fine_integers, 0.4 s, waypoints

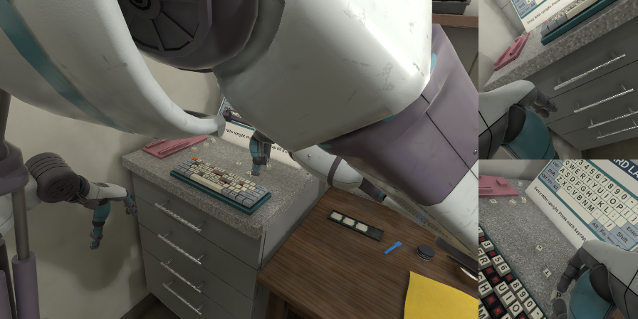R 528 -133 922, -9 0 -100, 99 12 -9, 3, tips 24 40 133, 27 73 135, 8 54 90. L 292 200 782, 2 2 -100, -100 1 -2, 119, tips 22 14 152, 30 -130 154, 6 -130 154. Base. Camera -162 -305 1332, 84 28 -47, 35 -93 7
52810,-13328,92160,-20390,-22940,892,291,2411,4020,13319,2682,7303,13541,814,5400,9026,29203,19956,78248,-21866,22187,22,11900,2151,1376,15187,2990,-12961,15359,581,-13013,15448,0,0,0

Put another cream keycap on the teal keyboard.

48099,-10871,91539,-24796,-18046,730,193,2421,4129,13340,2675,7265,13543,808,5394,9102,29220,19974,78234,-21864,22184,26,11900,2138,1350,15194,2993,-12958,15361,575,-13009,15449,4,-4,0
